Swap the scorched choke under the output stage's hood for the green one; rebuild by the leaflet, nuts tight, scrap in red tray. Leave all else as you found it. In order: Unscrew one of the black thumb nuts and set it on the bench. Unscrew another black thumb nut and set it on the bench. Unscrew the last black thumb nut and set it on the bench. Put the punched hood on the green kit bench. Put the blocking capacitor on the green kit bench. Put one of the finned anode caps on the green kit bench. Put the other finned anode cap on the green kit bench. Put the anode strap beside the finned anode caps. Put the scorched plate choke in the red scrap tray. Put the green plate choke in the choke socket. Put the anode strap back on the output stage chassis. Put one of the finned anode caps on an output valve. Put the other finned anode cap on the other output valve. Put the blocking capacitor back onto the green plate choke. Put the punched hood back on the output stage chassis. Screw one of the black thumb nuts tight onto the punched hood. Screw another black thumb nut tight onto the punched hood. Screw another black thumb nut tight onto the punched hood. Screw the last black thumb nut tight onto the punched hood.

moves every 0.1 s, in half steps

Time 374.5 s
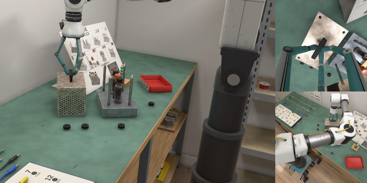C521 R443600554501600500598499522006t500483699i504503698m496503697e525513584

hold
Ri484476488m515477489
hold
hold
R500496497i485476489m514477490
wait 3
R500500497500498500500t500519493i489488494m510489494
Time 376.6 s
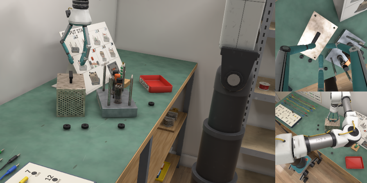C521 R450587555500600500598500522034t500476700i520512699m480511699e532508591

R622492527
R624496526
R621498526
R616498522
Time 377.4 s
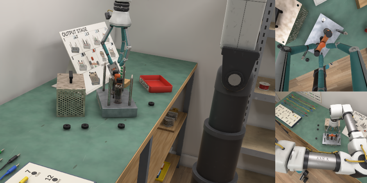C521 R486588563499600500598501522033t500477700i520511699m480511700e564505605

hold
hold
hold
hold
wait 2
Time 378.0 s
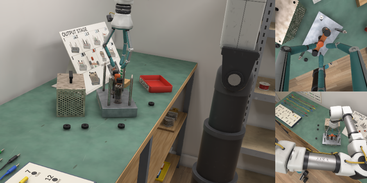C521 R487589564500600500598500522033t500477700i520511699m480511700e565505605

hold
R499498498
hold
hold
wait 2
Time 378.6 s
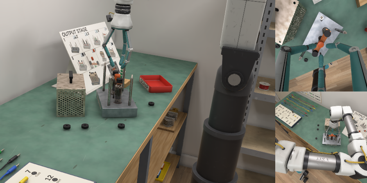C521 R487589564500600500598500522033t500477700i520511699m480511700e564505605

R497512497501504502500
R493528498501506502500
R493542498
R496548498
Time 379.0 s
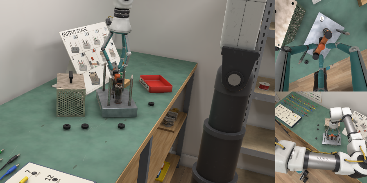C521 R486594564500600500598500520033t500477700i520511699m480511700e564507604

R500548497
R503542497t500503500i498499500m503499500
R503526497t500509500i493496500m508496500
R502512499500498500500t500502500i498499500m502499500
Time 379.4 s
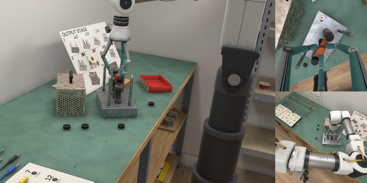C521 R486601564500600500598500520023t500483700i516509699m484509700e563509603

Rt500506498i493496498m507495498
R500498497500496500500t500508496i488493495m512493495
Rt500513496i484491494m517490494
Rt500510498i487493496m514492495
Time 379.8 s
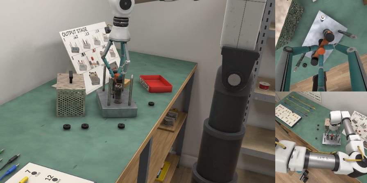C521 R486602564500600500598500521018t500485698i513507698m486508699e563510603

Rt500507498i490495497m511494496
Rt500506498
hold
Rm511493496
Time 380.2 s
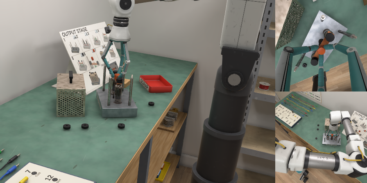C521 R486601564500600500598500522018t500485698i514507698m486508699e563510603

R500484497
R500460497
R508434504
R523412512
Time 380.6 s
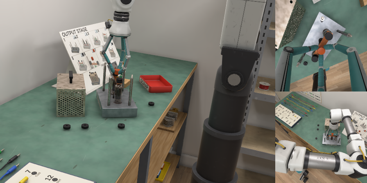C521 R486595565500600500598500521018t500485698i514507698m486508699e564508604

R548418531
R577444554
R601476571i489496497
R612492579
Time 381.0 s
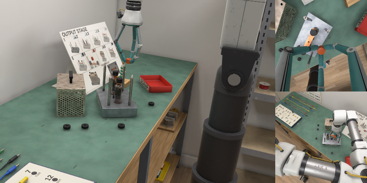C521 R499586574499600500598500521018t500485698i513507699m486508699e577501607

R612502579
R610512579
R596536569
R577570554
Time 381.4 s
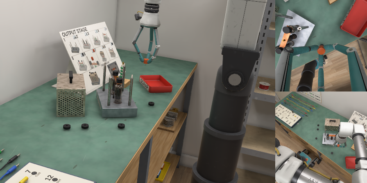C521 R517590587500600500598501522018t500485698i513508699m486508699e598492607

R550602534
R525624516
R509632505
R503636497t500508497i488495495m513493495e454546501
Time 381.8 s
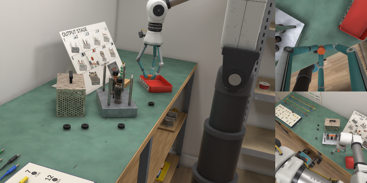C521 R521611590500600500598500521018t500485698i513508699m486508699e599495607

R503628497t500509497i486494495m515492495e458548498
R502610496t500511497i484493494m517491494e459544497
R503586497t500510497i485493494
R502562496
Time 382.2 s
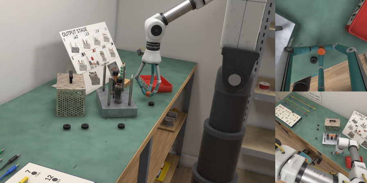C521 R521630590500600500598500521017t500486698i512507698m485508699e591503607

R500540497t500507498i488495496m515492495
Rt500505499i491497497m512493496
Rm513493495
hold
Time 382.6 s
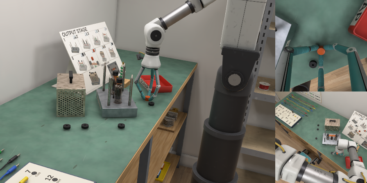C521 R521633590500600500598500521018t500485698i513507698m485508699e589506606

Rt500506498m513493495
hold
Rt500505499i493498498m509495497
Rt500501500i498499499m503498499
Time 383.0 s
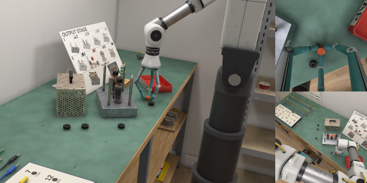C521 R521633590500600500598500521018t500485699i513507698m485508699e589506606

R502496496500502500500t500499500i501500500m499500500
R502496496500504500500t500499500i501501500m499501500
Rt500498500i501501500m499501500
R502498499500504500500t500497500i502501500m498501500
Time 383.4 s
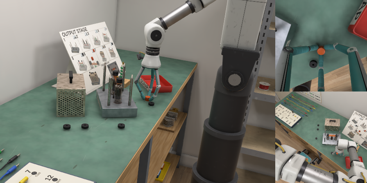C521 R521633590500600500598500520022t500483699i514508698m483510700e590505606

R502494499t500494500i505503500m496503500
R500476497500500500500t500494501i505503501
R502452496500494500500i504503501
R500422497500490500500t500497501i503502501
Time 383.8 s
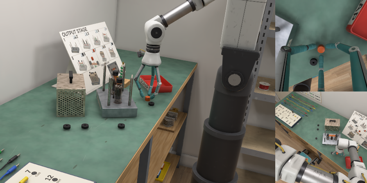C521 R521629590500600500598500521034t500477700i520511699m479512700e591504606

R500400497500488500500
R500384497500488500500t500499500
R502376496502486499500
R499372496502486499500
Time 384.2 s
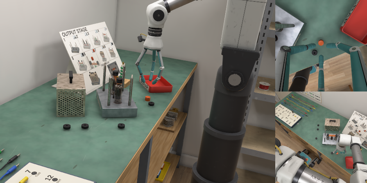C521 R521610590500600500596500528036t500476700i521512700m479512700e597496607

R495372494500484500500t500502500i499499500m501499500
R480380488499480498500t500501500
R457392478499476498500
R427420467499472498500
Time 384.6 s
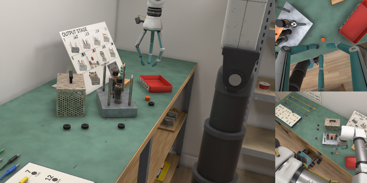C521 R517591588500600500592500539033t500477700i520511700m480512700e600491607

R401450457500468500500
R385476449500466500500e387538503
R382490446502466499500
R383494448502466499500
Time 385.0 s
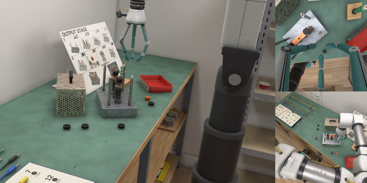C521 R498586581500600500583500556033t500477700i520511700m480511700e583497608

R393500450502468499500
R417508461501476502500
R445518473501484502500
R474516487
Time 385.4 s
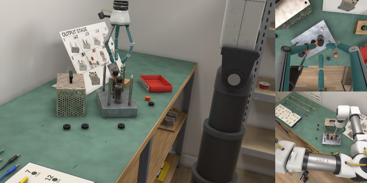C521 R484588575501600500574499567033t500477700i520511700m480511700e567502606

R492510493
hold
hold
hold
R501514494498498501500
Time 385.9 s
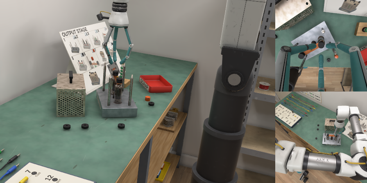C521 R483589575500600501574499568033t500477700i520511700m480511700e565503605

R501530494498496501500
R501544494
R502548496500496500500
R502548496
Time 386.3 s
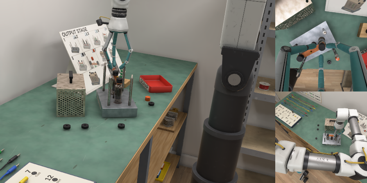C521 R483596574500600500572500569033t500477700i520511700m480511700e565506605

R503542497t500504500i497499500m502499500
R502528496501502502500t500509500i493496500m507496500
R500512497t500502499i498499499m502499499
R500502497501504502500t500506498i492495498m509495498
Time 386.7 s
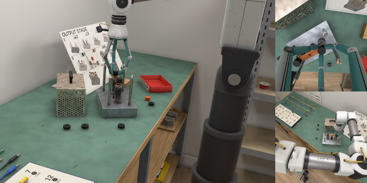C521 R483602575500600500572500569023t500483700i516509700m484509700e565508604

R500498497500504500500t500504500i499500500m501500500
Rt500503501i501501501m499501501
Rt500498501i499500500m501500500
Rt500503498i492495497m509495497
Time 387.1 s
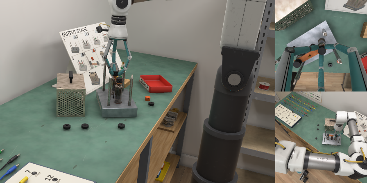C521 R483602575500600500574500568022t500485700i516509700m484510700e564508604

Rt500509496i485491495m515491495
Rt500512495i483490493m518489493
Rm517490493
R502484496t500509497i484493494
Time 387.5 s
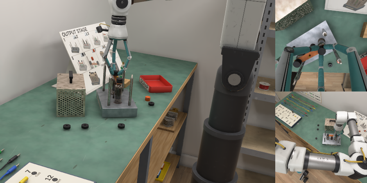C521 R483602575500600500574500568017t500487698i514507699m485508699e564508604

R502464496m518490493
R501436489i484493494
R501412479
R498414453
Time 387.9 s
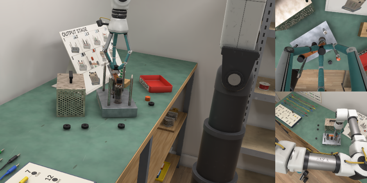C521 R483594573500600500574500568017t500487698i513507699m485509699e565505605

R495442417
R492472385e447506486
R491492368i483494494e434514479
R489496365
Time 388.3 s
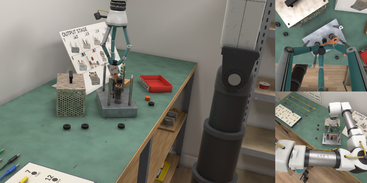C521 R482586558500600500574500568017t500487698i513507699m485509699e557505603

R492498365
R492498365
R492498365
R491508368
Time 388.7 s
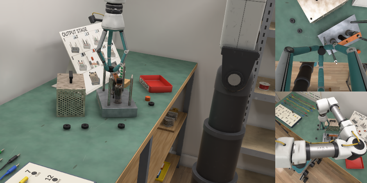C521 R480587535500600500574500568017t500487698i513507699m485508699e543510596

R492524373
R494554394
R498586424
R499610457
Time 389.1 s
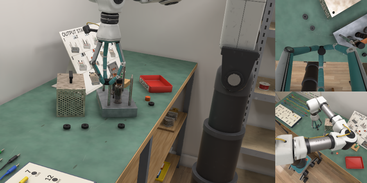C521 R478594517500600500574500568017t500487698i513507699m485508699e531517587

R502624480
R502628493
R503628497
R502618499
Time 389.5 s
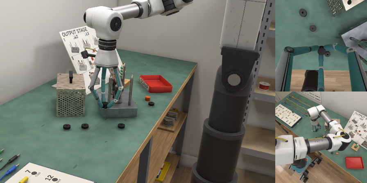C521 R478616515501600500574499568017t500487698i513508699m485508699e532527583

R502602499
R502580499
R502558499
R500536497
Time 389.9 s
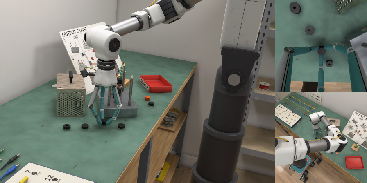C521 R478631515501600500574500568017t500487698i513508699m485508699e533533579

R502518496t500508498i483494494m519491492
hold
hold
R502498499
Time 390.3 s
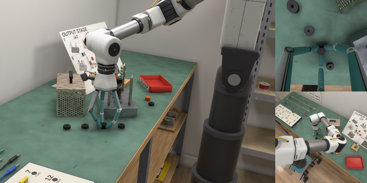C521 R478634515500600500574500568017t500487698i513508699m486508699e533534579

hold
Rt500507498i487496496m514494495
Rt500502500i496499499m505498499
R502498499500498500500t500499500i501500500m499500500
R500498497500496500500t500499500i501501500m499501500
Rt500498500i501501500m499501500
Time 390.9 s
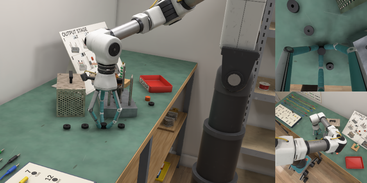C521 R478634515500600500573500569021t500485699i515508699m483509699e534534579

R500498497500496500500t500498500i502501500m499501500
R502494499t500493500i505503500m496503500
R502476499501500502500t500493500i505503500m495503500
R503454497501506502500m497502500
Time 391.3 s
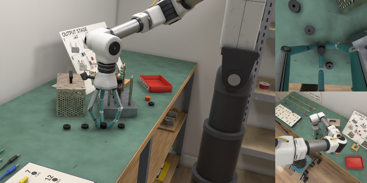C521 R478632515500600500572500569033t500478699i519511699m479512699e534533579

R502426496500514500500t500497501i502501501e495466519
R502404496500520500500e495460522
R500386497500524500500
R502380499502526499500
